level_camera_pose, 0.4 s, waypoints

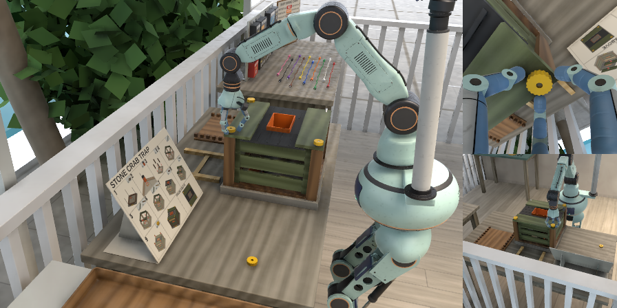R 16 675 1472, 0 100 0, -100 0 -1, 43, tips 0 -30 146, 26 15 146, -25 15 146. Base. Camera 951, 1 47 88, 100 -3 0
R504669618500600500400500499043t500500500i500500500m500500500 B500500500

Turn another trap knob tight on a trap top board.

R504669618501600500443500418044i500501500m499501500
